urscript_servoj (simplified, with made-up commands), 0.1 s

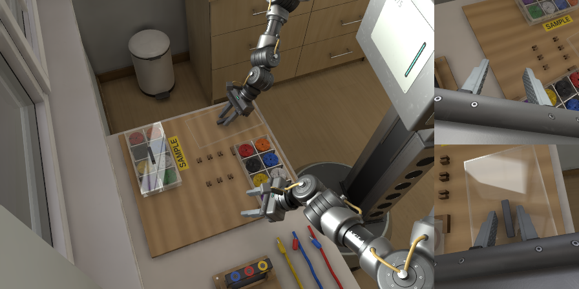R joints 38 42 -90 98 3 -46 -105, 515 -212 759, 64 18 -75, 28 -96 1, 32. L joints 69 49 -113 118 -6 -48 -86, 519 200 897, 64 -30 -71, -42 -91 0, 56. Torso joints 820. Base. Camera 676 609 1852, -9 -54 -83, -99 16 0
right: servoj([0.6716, 0.7311, -1.5793, 1.7147, 0.0572, -0.8028, -1.8280])
right: rq_move(181)
left: servoj([1.2074, 0.8482, -1.9725, 2.0679, -0.1085, -0.8383, -1.5092])
left: rq_move(124)
set_torso([0.820])
set_base([0.000, 0.000, 0.0000])

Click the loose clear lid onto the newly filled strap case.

right: servoj([0.6719, 0.7306, -1.5791, 1.7133, 0.0563, -0.8018, -1.8275])
right: rq_move(235)
